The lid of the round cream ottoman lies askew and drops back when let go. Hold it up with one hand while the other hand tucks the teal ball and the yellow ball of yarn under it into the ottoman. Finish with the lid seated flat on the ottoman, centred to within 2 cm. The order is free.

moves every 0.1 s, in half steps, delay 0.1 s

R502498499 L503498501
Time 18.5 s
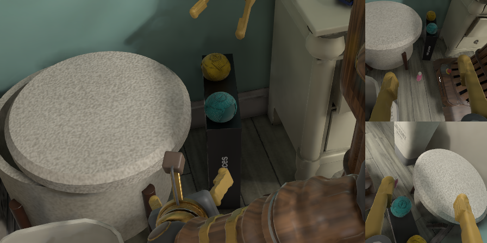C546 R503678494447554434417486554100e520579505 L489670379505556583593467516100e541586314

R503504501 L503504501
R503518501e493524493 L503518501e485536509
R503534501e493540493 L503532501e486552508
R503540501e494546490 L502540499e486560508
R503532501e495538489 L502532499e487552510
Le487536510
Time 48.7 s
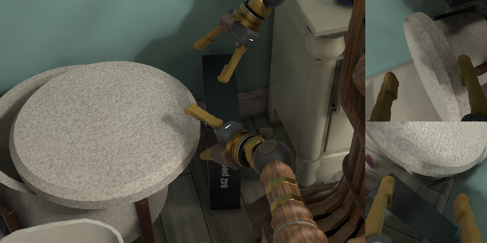C546 R499708498436575481456484588100e553602545 L491712450437535570524594474100e539671340

hold
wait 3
R503500505
hold
R503500505
R503498505
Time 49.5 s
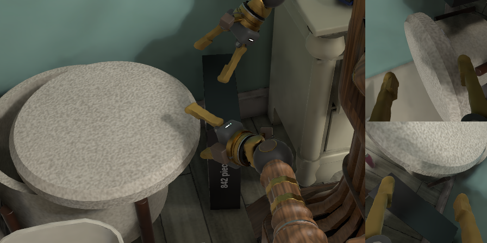C546 R499708499436575482456484588100e553603545 L491712450437535570524594474100e539671340

hold
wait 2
L484498486
L470498474
L460498468
L461498475
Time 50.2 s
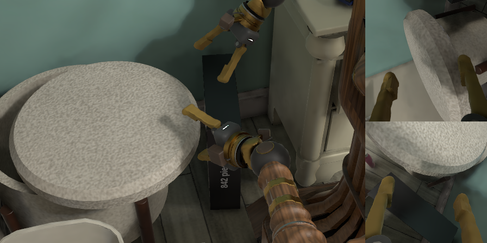C546 R499708499436575481456484588100e553603545 L489712448437535570523594474100e538670339

L468496489
L472498501
L479498508
L477498512
L472498515
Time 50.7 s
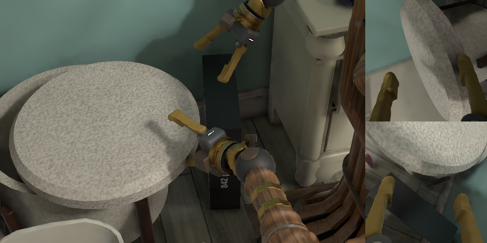C546 R499708499436575482456484588100e553603545 L483712445438536570525593474100e537667338

L468498517
L467498518
L463498520
L463496520
L461496521
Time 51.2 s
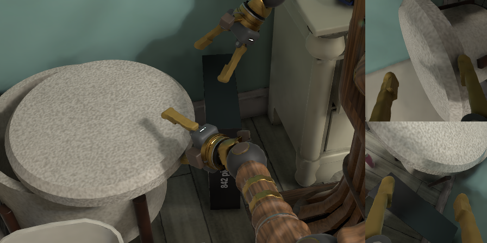C546 R499708499436575482456484588100e553603545 L479712447439539569527592472100e534664341

L461496521
L461496521
L461496521
L459496521
L459494521
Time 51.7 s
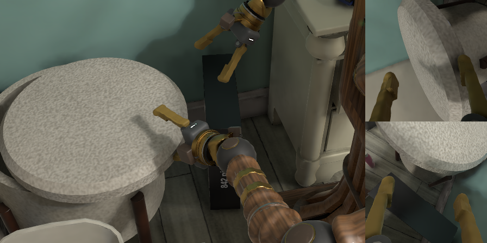C546 R499708499436575482456484588100e553603545 L475712450439540568528592472100e532663346

L455494523
L455494525
L453494526
R502500503 L456494527
L501500502500500500500
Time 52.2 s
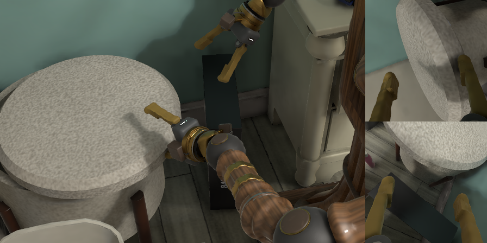C546 R499708499436575482456484588100e553603545 L470713452439541568529591471100e531660350

L504500500
hold
hold
hold
L518504491505494509478
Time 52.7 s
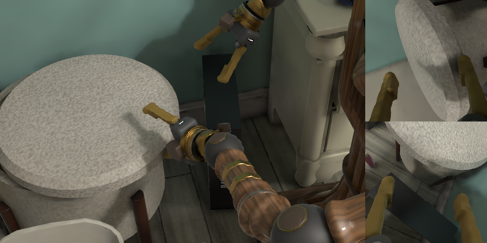C546 R499709499436575482456484588100e553603545 L470713452439541568530591471100e531660350

L529510482511488514460
L535520476515484521460
L529526478516482523460
L524534481516480523500
L518538484515482521500
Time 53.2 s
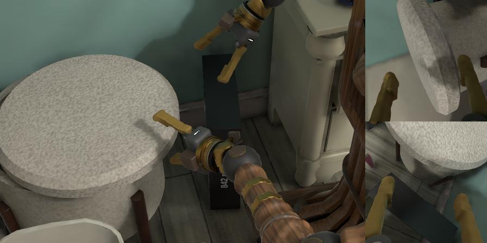C546 R499709499436575481456484588100e553603545 L475716449431530565522595480100e540674346

L516538483514482519460
L513534487512484516460
L507522496507490512460
L495508503
L488500507502498503500
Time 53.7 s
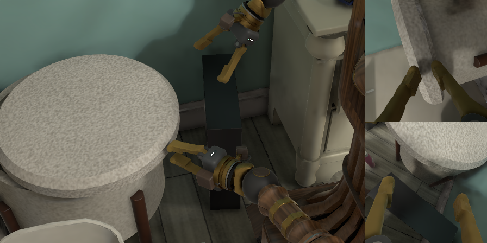C546 R499708499436575482456484588100e553603545 L477724446420515558512599491009e555689351

L485496509
L483494510
L483494510
L483494510
L486494511e493494527
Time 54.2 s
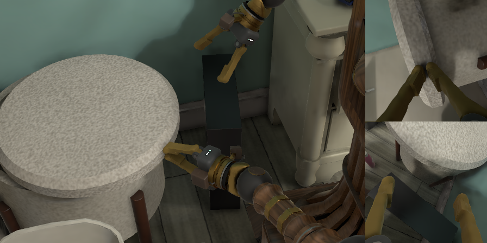C546 R499708499436575482456484588100e553603545 L474724448419513558510599492004e554689355

L480494513
L478494514
L474494516
L473494517
L473494517
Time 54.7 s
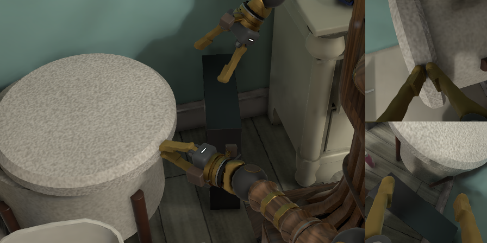C546 R499708499436575482456484588100e553603545 L472724449419513558510599492004e554688358

L472494515
L473492514
L472492515
L473492517
L474492516
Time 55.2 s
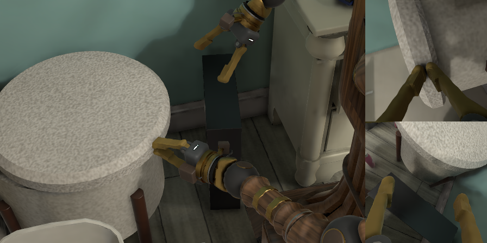C546 R499708499436575482456484588100e553603545 L468724452419512558510599492003e552686363

L474492516
L476492515500502500500
hold
hold
L493492504
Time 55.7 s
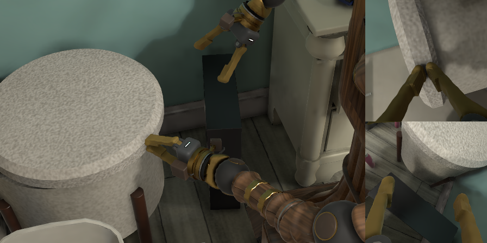C546 R499708499436575482456484588100e553603545 L464724454420512558510599493004e550683368

hold
L498492501
hold
L497492502499502498500
L492492502497504495500
L489492505494508494500
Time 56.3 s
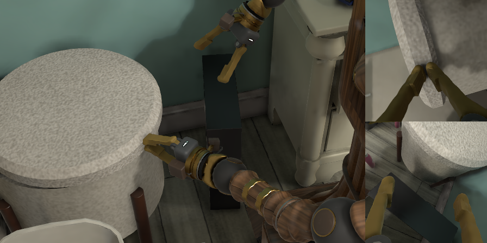C546 R499708499436575482456484588100e553603545 L463724454420513559510599492004e549683369

L488490503494508494500
L488492503496508493500
hold
L494492501
hold
